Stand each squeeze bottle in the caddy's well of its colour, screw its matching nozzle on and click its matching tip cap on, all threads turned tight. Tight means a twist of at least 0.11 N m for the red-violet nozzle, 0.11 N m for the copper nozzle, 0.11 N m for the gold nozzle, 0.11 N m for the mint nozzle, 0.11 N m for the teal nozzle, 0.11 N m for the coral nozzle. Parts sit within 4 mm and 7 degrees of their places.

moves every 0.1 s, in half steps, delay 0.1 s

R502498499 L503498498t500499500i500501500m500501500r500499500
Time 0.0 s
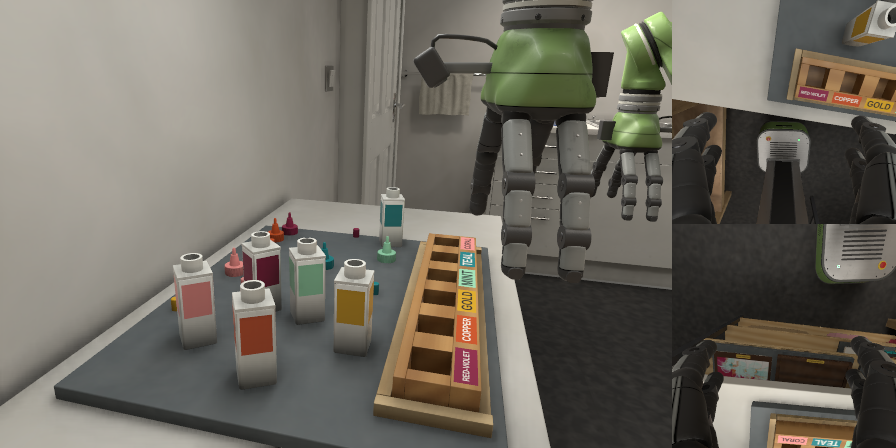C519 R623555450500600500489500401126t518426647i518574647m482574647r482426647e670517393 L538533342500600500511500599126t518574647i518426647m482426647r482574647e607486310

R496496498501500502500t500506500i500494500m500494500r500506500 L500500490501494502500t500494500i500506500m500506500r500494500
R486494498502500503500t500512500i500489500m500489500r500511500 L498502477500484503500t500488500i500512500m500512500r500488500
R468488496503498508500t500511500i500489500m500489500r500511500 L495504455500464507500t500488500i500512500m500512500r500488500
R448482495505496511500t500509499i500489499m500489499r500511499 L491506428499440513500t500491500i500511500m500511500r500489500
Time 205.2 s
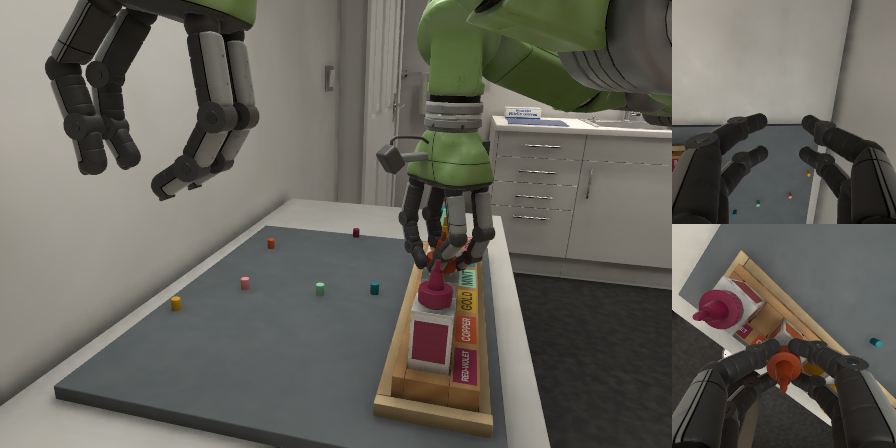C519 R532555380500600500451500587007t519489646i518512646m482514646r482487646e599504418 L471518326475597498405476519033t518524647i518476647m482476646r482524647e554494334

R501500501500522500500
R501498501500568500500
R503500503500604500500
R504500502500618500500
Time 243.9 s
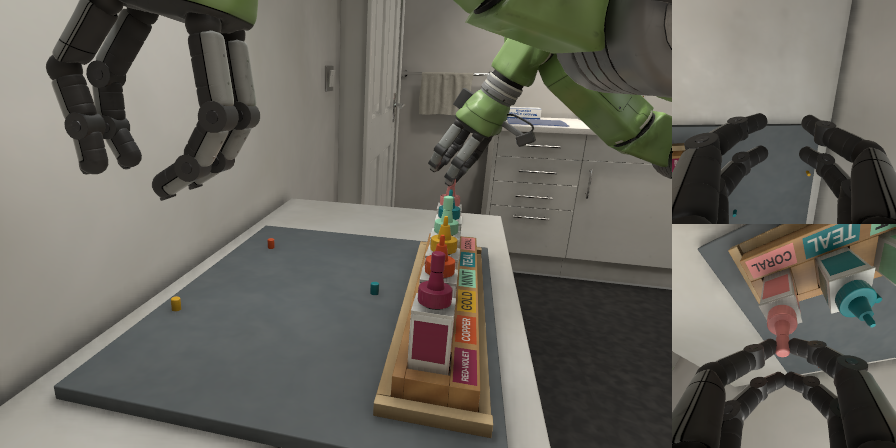C519 R549545458458587525447498415008t518487646i518511646m482507643r482494644e640532435 L471518326475597498405476519033t518524647i518476647m482476646r482524647e553494334

R503502500500496500500t500499500i500501500r500499500
R501502501500496500500t500498500i500502500m500502500r500498500
R501500501500496500500t500497500i500502500m500503500r500497500
Rt500494500i500507500m500507501r500492501
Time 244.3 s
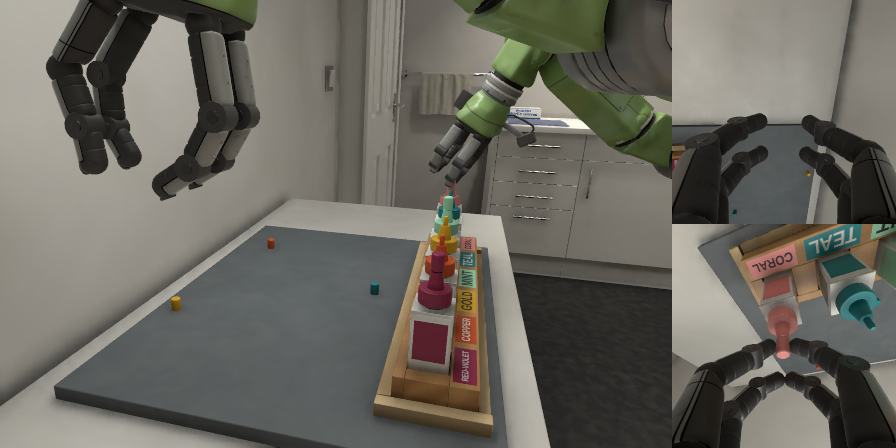C519 R549546458457587524449498414012t518485646i518513646m482508643r482492644e640532435 L471518326475597498405476519033t518524647i518476647m482476646r482524647e553494334

R503498500501496501500t500489500i500512500m500514502r500485502
R503496500t500491501i500511501m500514503r500485503
R503486500500498500500m500511502r500489502
R503476500m500506501r500494501
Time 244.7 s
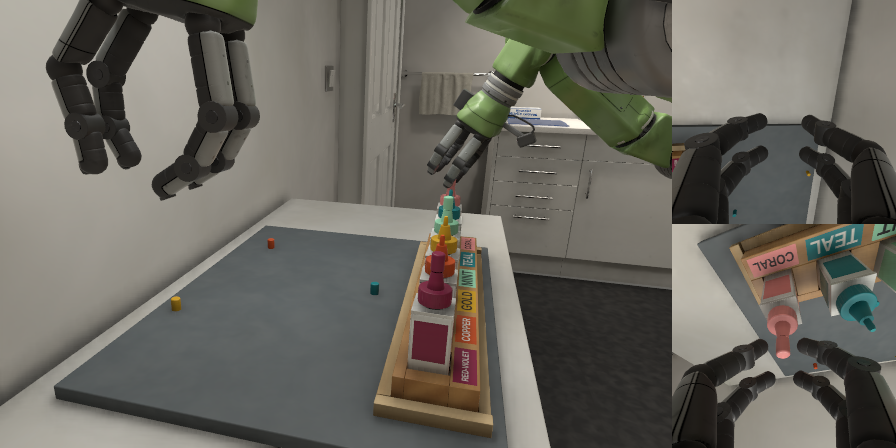C519 R549545458456587523451499413031t518476646i518523646m482519645r482480645e641532434 L471518326475597498405476519033t518524647i518476647m482476646r482524647e554494334

R490468501t500499500i500502500m500503500r500497500
R472468505r500498500
R440482509500498500500m500501500
R410500515500496500500
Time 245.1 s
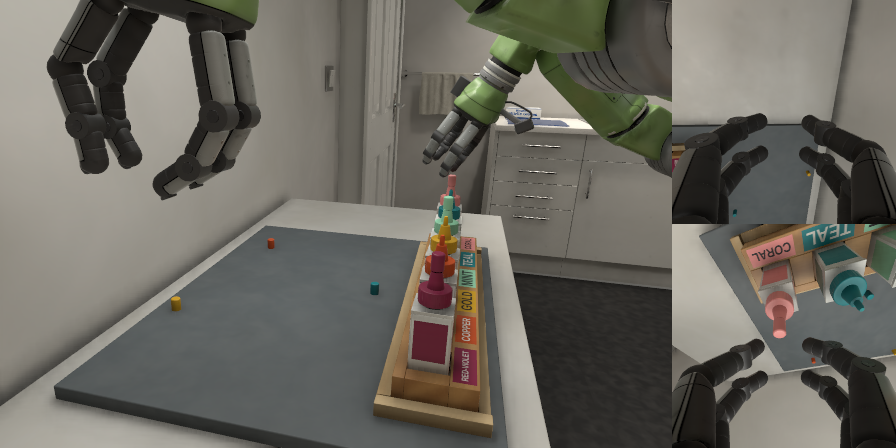C519 R546540458457587523451499413036t518474647i518526647m482525646r482474646e636530435 L471518326475597498405476519033t518524647i518476647m482476646r482524647e554494334

R390516517501496501500
R383528519501496501500
R382536520
R386540521500496503500
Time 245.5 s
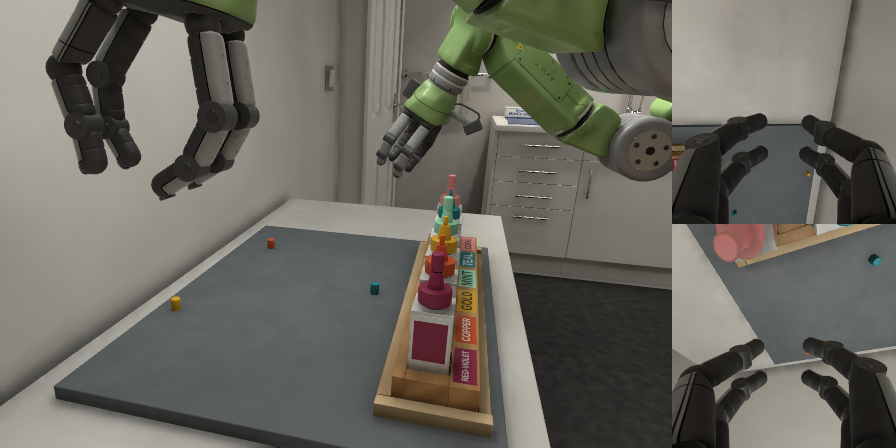C519 R521544462457587522454500411037t518474647i518527646m482526646r482474646e611530439 L471518326475597498405476519033t518524647i518476647m482476646r482524647e554494334

R388544520500496503500
R390548520501496504500
R389554519501496504500
R392558519500496503500
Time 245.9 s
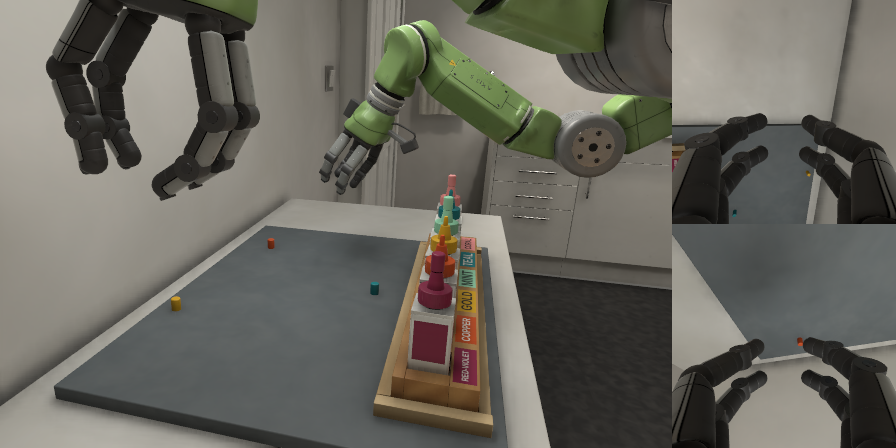C519 R500552465456587521456500410037t518474647i518527646m482526646r482474646e598529441 L471518326475597498405476519033t518524647i518476647m482476646r482524647e554494334

R395562519500496503500
R403564519500496503500
R417562517501496504500
R437554515
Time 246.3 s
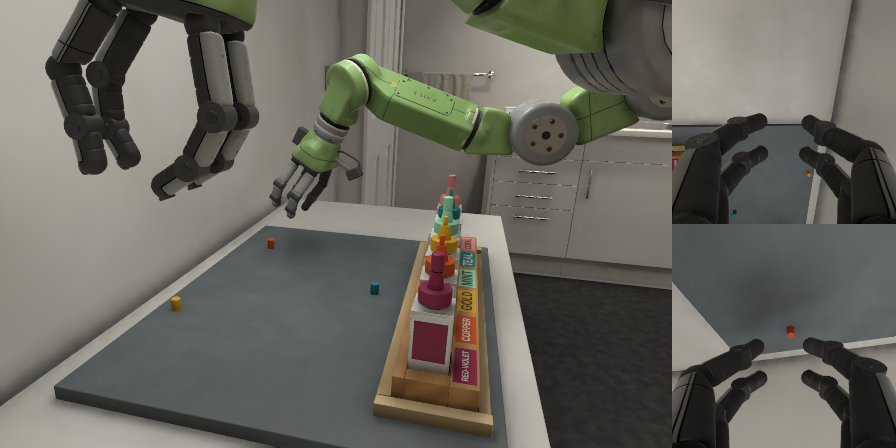C519 R478565469456587520458500409037t518474647i518527646m482526646r482474646e581525444 L471518326475597498405476519033t518524647i518476647m482476646r482524647e554494334

R461542511500498503500
R481526506
R494514503
hold
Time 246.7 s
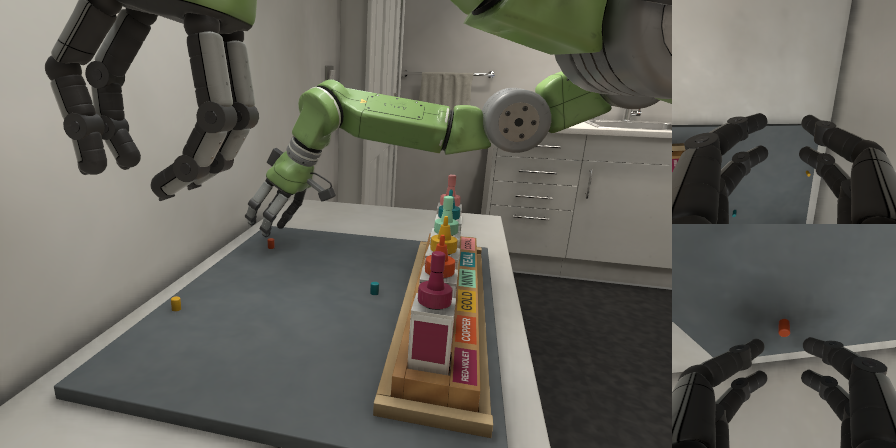C519 R468575472455587520459500409037t518474647i518527646m482526646r482474646e573521446 L471518326475597498405476519033t518524647i518476647m482476646r482524647e554494334

hold
hold
R501510501t500506500i500495500m500496500r500505500
R500522503t500511500i500489500m500490500r500511500
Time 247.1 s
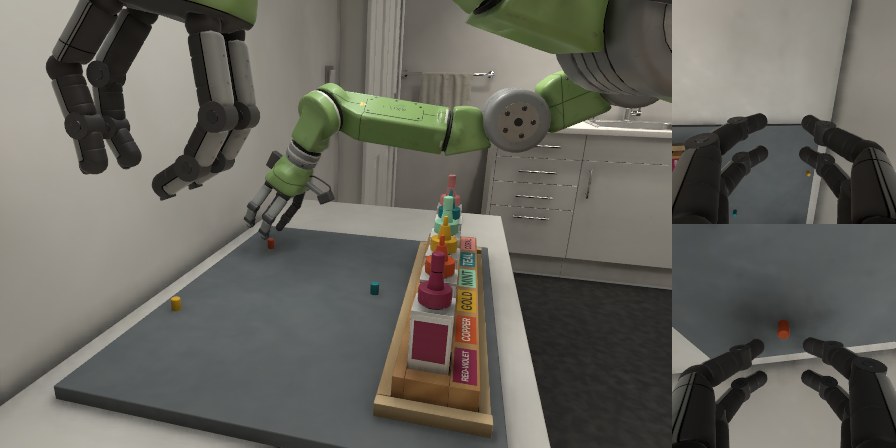C519 R468575472454587520459500409037t518474647i518527646m482526646r482474646e573521446 L471518326475597498405476519033t518524647i518476647m482476646r482524647e554494334

R499526501t500512500i500488500m500489500r500511500
R499522501t500511500i500488500m500489500r500512500
R500514500t500505500i500495500m500496500r500505500
R501504501t500504500i500495500m500496500r500505500
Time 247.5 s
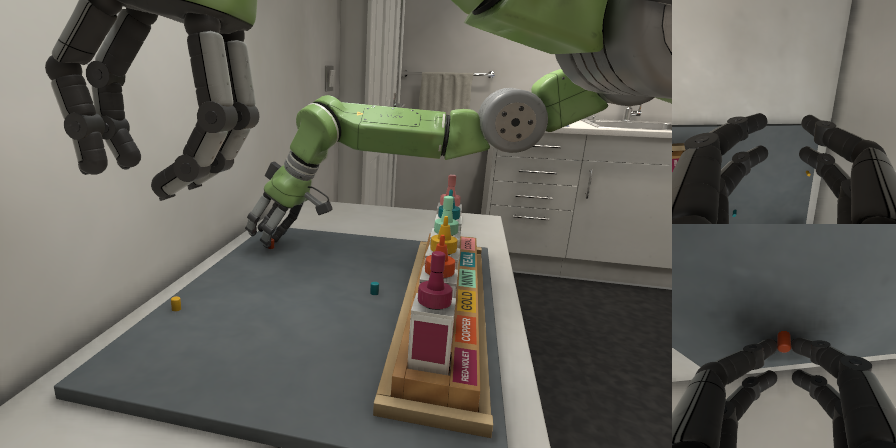C519 R467580472455587520459500409011t518487647i518514647m482514646r482486647e572521446 L471518326475597498405476519033t518524647i518476647m482476646r482524647e554494334

Rt500502499i500496499r500502499
Rt500506497i500491496m500493497r500507497
Rt500509496i500486494m500490495r500511495
Rm500490496
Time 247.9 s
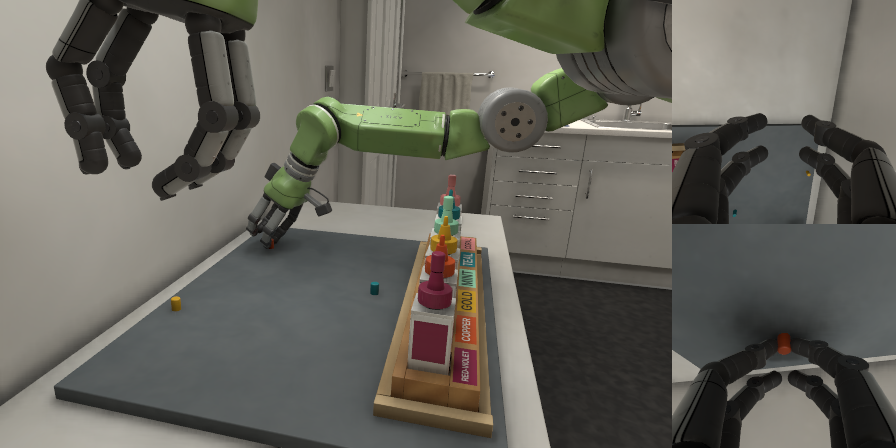C519 R467581472454587520459500409009t518488646i518513646m482508644r482493644e572521446 L471518326475597498405476519033t518524647i518476647m482476646r482524647e554494334

Rt500510496r500507497
R503486500i500487495m500494498
R506472497
R515454484
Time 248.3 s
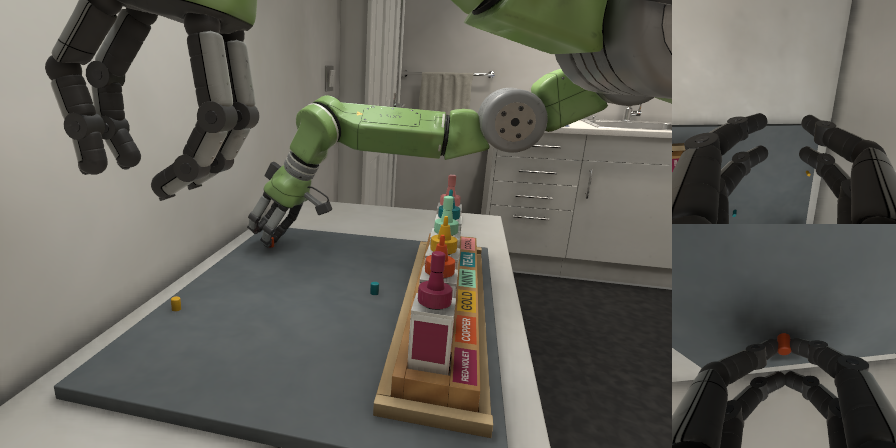C519 R467578472454587520459500409008t518489646i518513646m482507644r482494644e572521446 L471518326475597498405476519033t518524647i518476647m482476646r482524647e554494334

R528442463500498500500
R543434441
R556432423500496500500
R564434413500496500500
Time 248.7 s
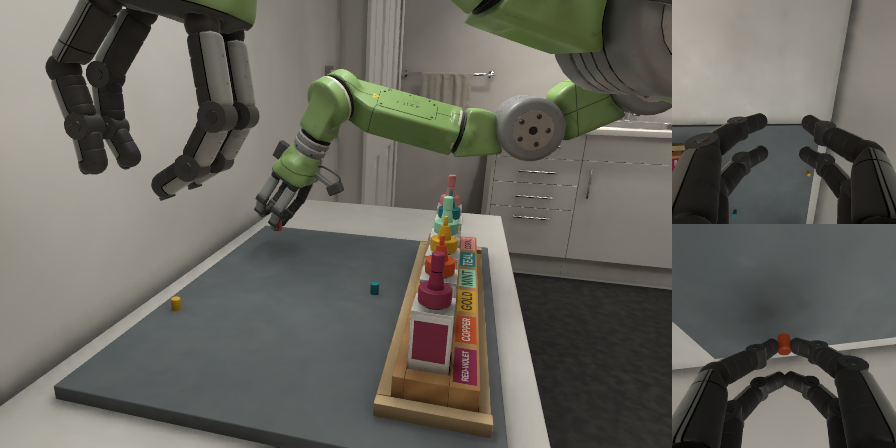C519 R473567463454587519460499408008t518489646i518513646m482507644r482494644e577524443 L471518326476597498405476519033t518524647i518476647m482476646r482524647e554494334

R565440409501494499500
R564444407500494497500
R567446405
R568450403499496499500
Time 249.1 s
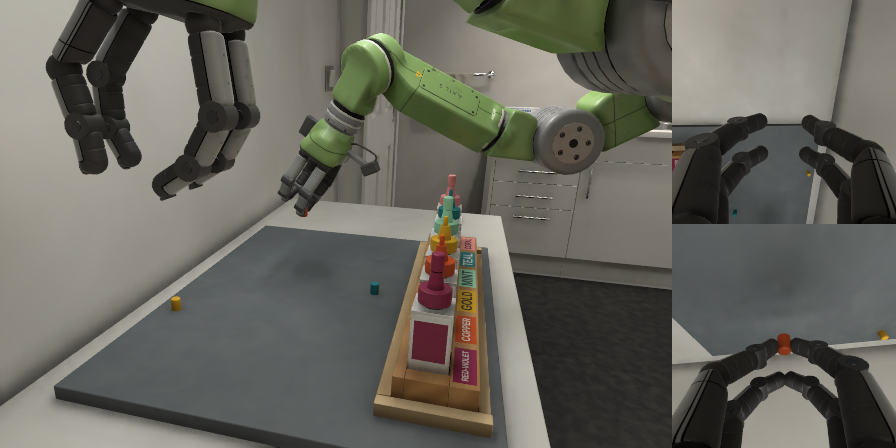C519 R486555444453587518464500407008t518489646i518513646m482507644r482494644e587527435 L471518326475597498405476519033t518524647i518476647m482476646r482524647e554494334

R568454403499494499500
R570456405499494499500
R570456402500494497500
R571460401500494497500
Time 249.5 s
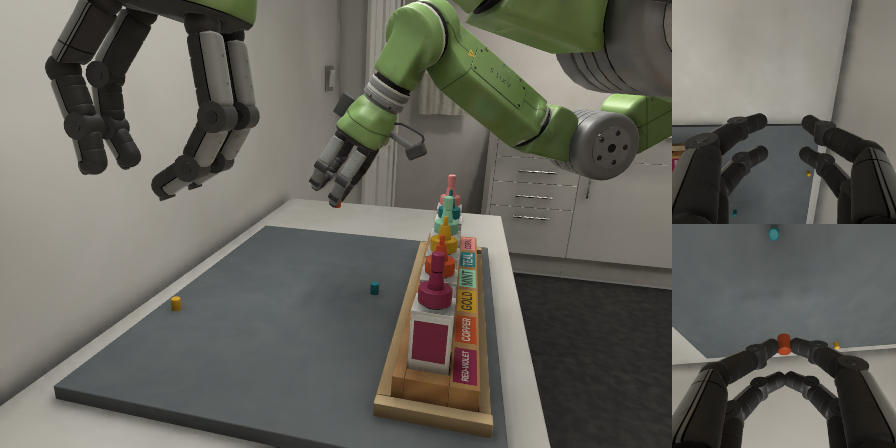C519 R500545424453587516468499405008t518489646i518513646m482507644r482494644e596528429 L471518326476597498405476519033t518524647i518476647m482476646r482524647e554494334

R570464399499494499500
R573468399500494500500
R573472399500494500500
R571480401499496499500
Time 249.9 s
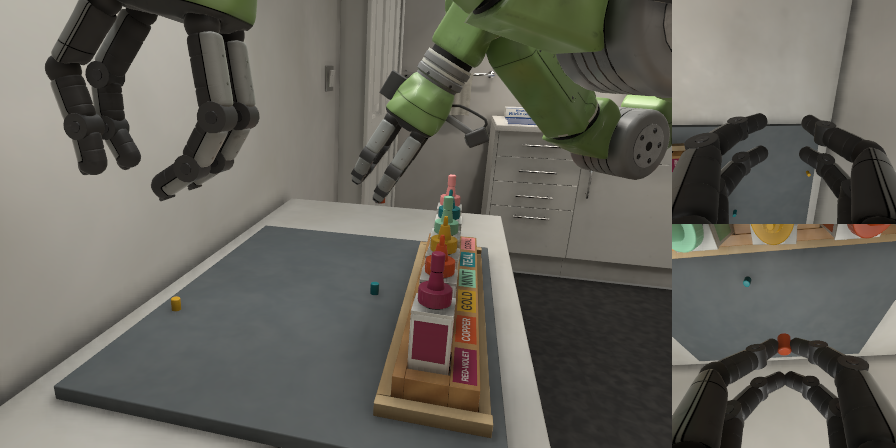C519 R515538403452586514472500404008t518489646i518513646m482507644r482494644e603526423 L471518326476597498405476519033t518524647i518476647m482476646r482524647e554494334

R568488406499496499500
R556500423
R543512443499496499500
R524522470
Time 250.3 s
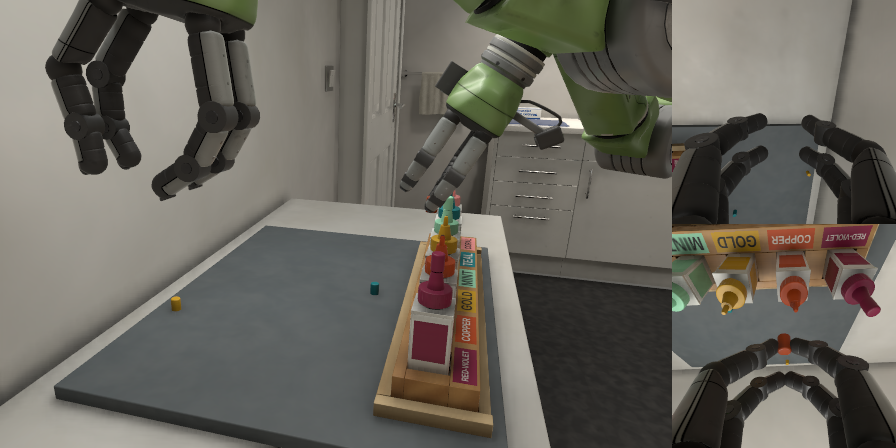C519 R528537383452587513474500403008t518489646i518513646m482507644r482494644e608525417 L471518326475597498405476519033t518524647i518476647m482476646r482524647e554494334

R512522489
R503514500500500500500
hold
hold
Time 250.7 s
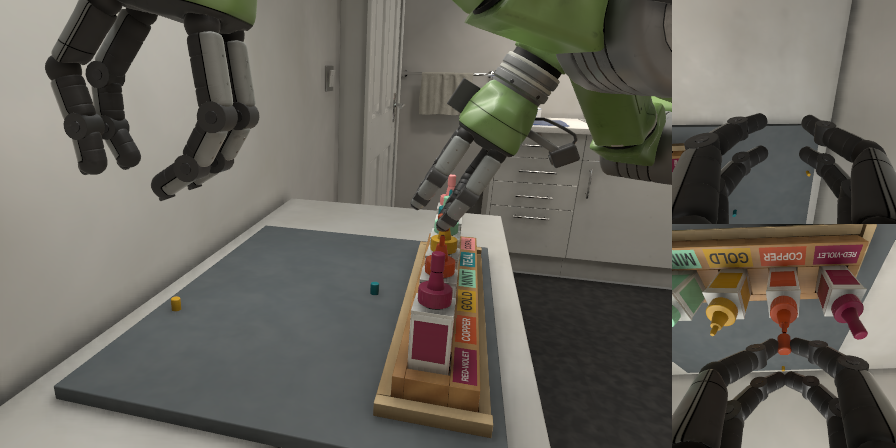C519 R529540382452587512475500403008t518489646i518513646m482507644r482494644e609527417 L471518326475597498405476519033t518524647i518476647m482476646r482524647e554494334

hold
R503502500
R503506500
R503510500
R503512503
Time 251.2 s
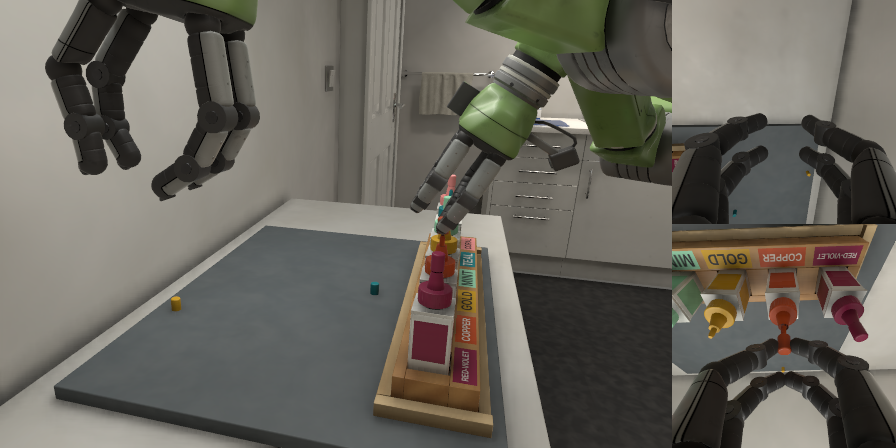C519 R529542381452587512475500403008t518489646i518513646m482507644r482494644e609527417 L471518326475597498405476519033t518524647i518476647m482476646r482524647e554494334

R503512503
R503512503
R503510500
R503506500
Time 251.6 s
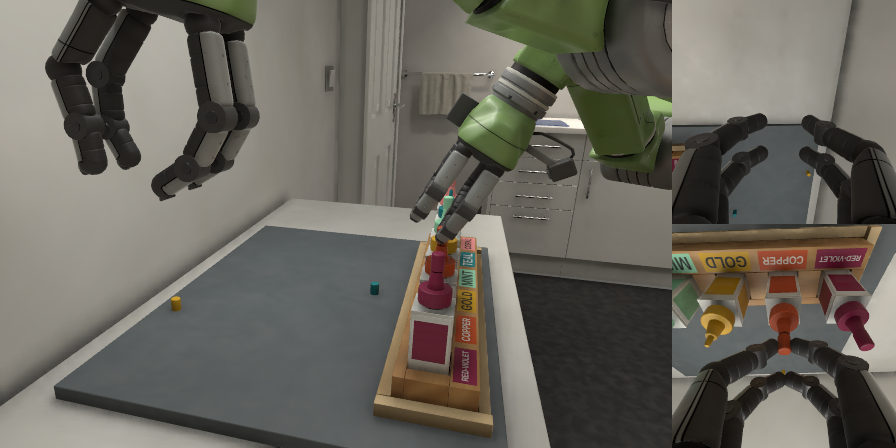C519 R529545382452587512475500403008t518489646i518513646m482507644r482494644e610529417 L471518326475597498405476519033t518524647i518476647m482476646r482524647e554494334

hold
R503502503
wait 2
R501502501500502500500t500506497i500489496m500496498r500504498
R501502501500504500500t500502499i500496499m500499499r500501499
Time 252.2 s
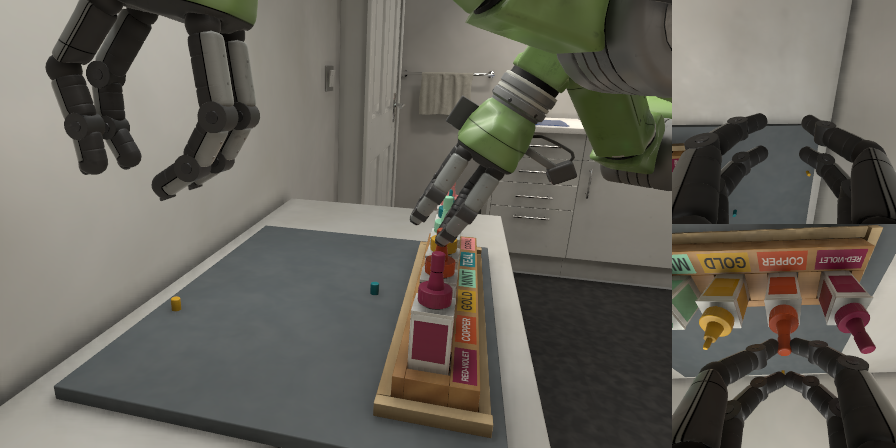C519 R529545382452587512475499403008t518489646i518513646m482507644r482494644e610529418 L471518326475597498405476519033t518524647i518476647m482476646r482524647e554494334

Rt500499500i500501500m500501500r500499500
R504500502500504500500t500499500m500501500r500499500
Rt500498500i500502500m500502500r500498500
R501498501500504500500t500498500i500502500m500503500r500498500
